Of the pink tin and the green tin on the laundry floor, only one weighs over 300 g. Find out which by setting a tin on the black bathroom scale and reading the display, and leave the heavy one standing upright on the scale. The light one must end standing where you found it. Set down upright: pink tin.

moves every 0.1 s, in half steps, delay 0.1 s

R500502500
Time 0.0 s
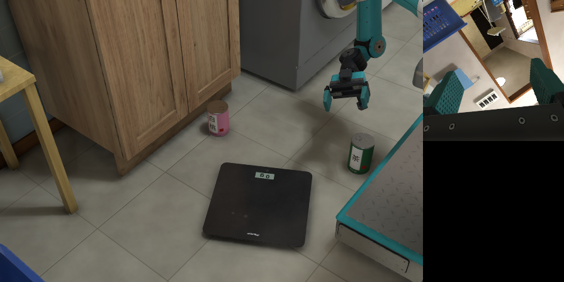C543 R579740542470507405590469470094e602672611

R500506500
R500516500e500516500
R500532500e500530500
R500546500e500544500
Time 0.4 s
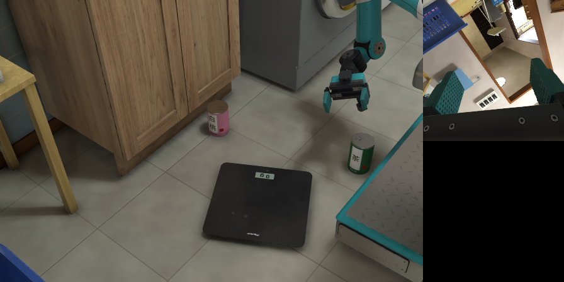C543 R579742542470507405590469470094e602673611

R500556500e500554500
R500558500e500556500
R500556500e500554500
R500548500e500546500
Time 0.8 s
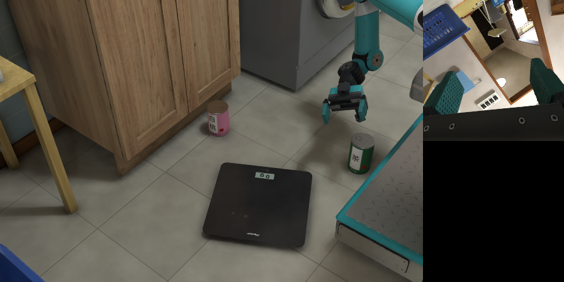C543 R579752542470507405590469470094e602684611

R500546500e500544500
R500542500e500540500
R500542500e500540500
R500542500e500540500
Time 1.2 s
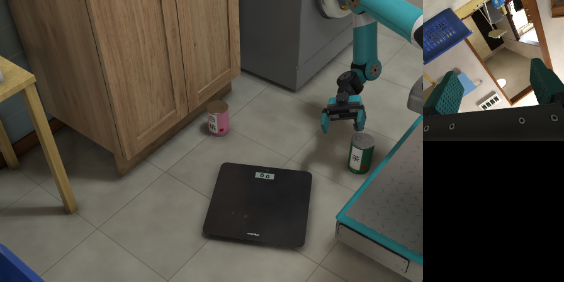C543 R579762542470507405590469470094e602693611

R500542500e500540500
R500534500e498534498
R500522500e500520498
hold
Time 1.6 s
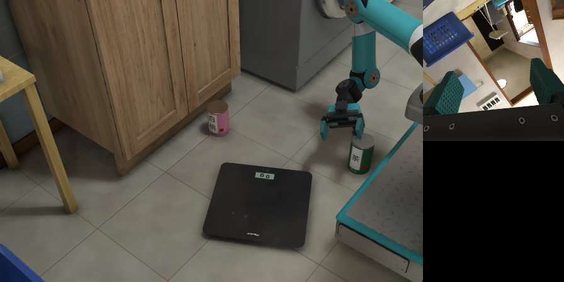C543 R579769542470507405590469470094e602701611

hold
hold
hold
hold
R485504510508496503500
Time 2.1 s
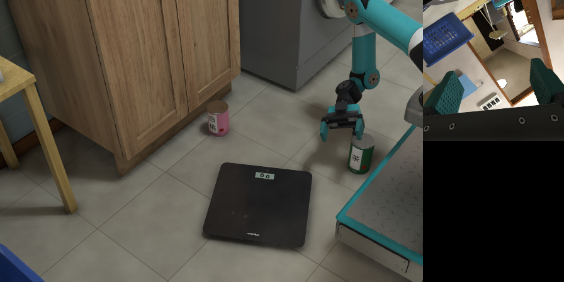C543 R579770542470507405590469470094e602702611

R469506520515492508500
R458508531523486511500
R451512536529484514500
R449514538532482516500
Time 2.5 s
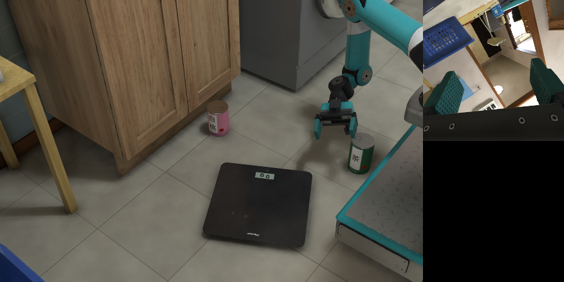C543 R574770545475515404593476472094e598697608

R451514536532482516500
R451514536533482514500
R451514536533482514500
R455512535532482516500
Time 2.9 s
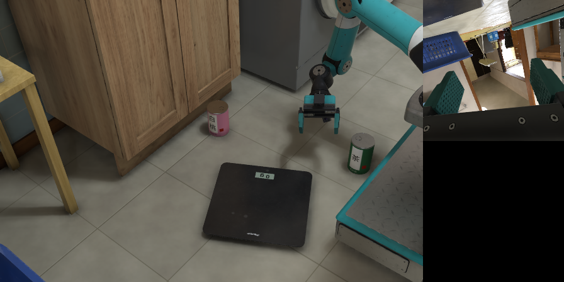C543 R563773553485534407598492481094e592690601

R458512533532482516500
R456512533532482516500
R458512533533482514500
R457512535532482516500
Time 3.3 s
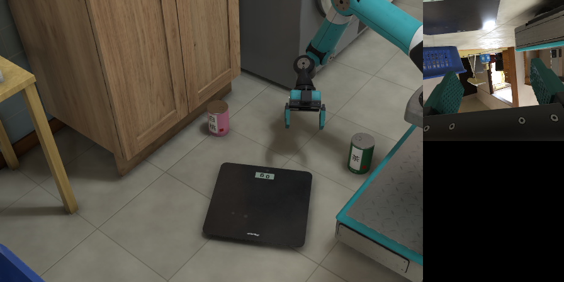C543 R554775560492553416600506494094e587685595

R457512535532482516500
R458512533532482516500
R458510533534482516500
R458510533534482516500
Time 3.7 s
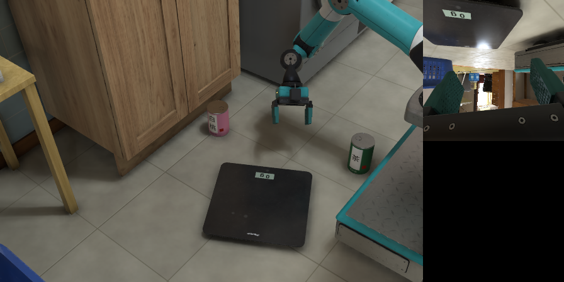C543 R545777567495570429598517510094e584680590

R458510533533484514500
R458510533533482514500
R458510533532482516500
R457510535534482516500
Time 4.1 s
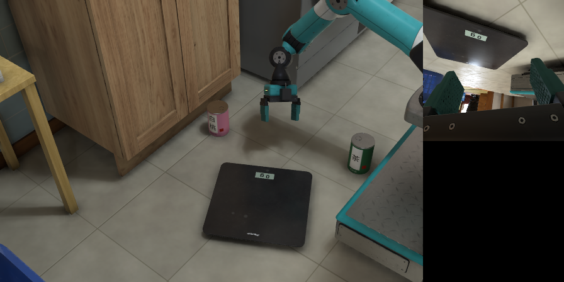C543 R537779574495584446593523527094e581677584

R457510535532482516500
R455508535533482514500
R455508535533482514500
R455508535532482516500
